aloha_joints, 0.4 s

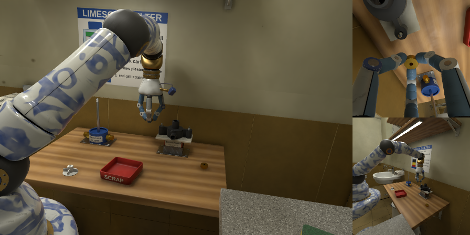R joints 57 46 55 74 -37 79 -120, 543 -240 126, -1 0 -100, -44 90 0, 18, tips 0 -17 146, 15 8 146, -15 9 146. Torso joints 454. Base. Camera -298 -274 414, 95 -7 -32, -5 -100 7
[0.992, 0.799, 0.959, 1.289, -0.647, 1.378, -2.086, 0.13, 0.000, -0.017, 0.146, 0.015, 0.008, 0.146, -0.015, 0.009, 0.146, 0.454, 0.000, 0.000, 0.000]

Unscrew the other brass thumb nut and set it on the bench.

[0.867, 0.740, 0.756, 1.377, -0.514, 1.237, -1.253, 0.02, 0.000, 0.000, 0.138, -0.005, -0.003, 0.134, 0.006, -0.003, 0.133, 0.454, 0.000, 0.000, 0.000]
